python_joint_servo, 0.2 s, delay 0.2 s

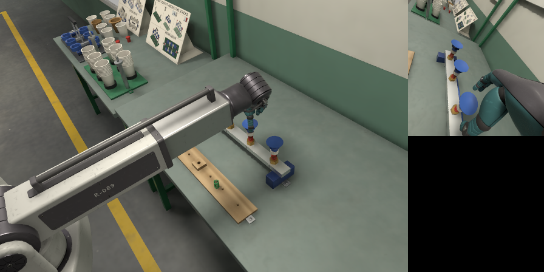R joints -14 92 163 30 -70 -56, 705 261 178, -1 0 -100, 42 91 0, 72, tips 14 -1 122, 23 82 123, 6 91 123, -9 31 79, -19 33 71. Torso joints 705. Base. Camera 396 -449 862, 14 71 -69, 94 -32 -13
arm.servo_j([-0.240, 1.607, 0.163, 0.527, -1.223, -0.977])
arm.gripper.move(0.072)
arm.move_thumb(0.014, -0.001, 0.122)
arm.move_index(0.023, 0.082, 0.123)
arm.move_middle(0.006, 0.091, 0.123)
arm.move_ring(-0.009, 0.031, 0.079)
arm.move_little(-0.019, 0.033, 0.071)
torso.move(0.705)
base.move(0.000, 0.000, 0.000)

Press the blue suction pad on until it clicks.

arm.servo_j([-0.241, 1.591, 0.164, 0.530, -1.210, -0.984])
arm.gripper.move(0.062)
arm.move_thumb(0.015, 0.009, 0.122)
arm.move_index(0.023, 0.086, 0.123)
arm.move_middle(0.006, 0.087, 0.123)
arm.move_ring(-0.009, 0.031, 0.078)
arm.move_little(-0.018, 0.033, 0.071)
